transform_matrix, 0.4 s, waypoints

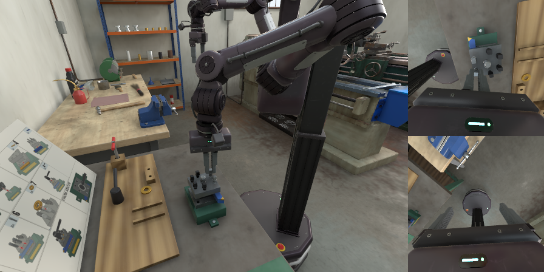R 443 -20 358, 0 0 -100, 0 -100 0, 110. L 213 514 121, 0 0 -100, 90 44 0, 9. Base. Camera 60 961 481, 31 -83 -47, -94 -34 -3
right matrix: 1.000 0.000 -0.001 0.443 0.000 -1.000 -0.002 -0.020 -0.001 0.002 -1.000 0.358; gripper: 0.110
left matrix: -0.442 0.897 0.001 0.213 0.897 0.442 -0.003 0.514 -0.003 0.000 -1.000 0.121; gripper: 0.009
base: 0.000 0.000 0.000

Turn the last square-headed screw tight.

right matrix: 1.000 0.000 -0.003 0.443 0.000 -1.000 -0.003 -0.019 -0.003 0.003 -1.000 0.358
left matrix: 0.476 0.879 0.002 0.214 0.879 -0.476 -0.001 0.515 0.000 0.002 -1.000 0.121; gripper: 0.000
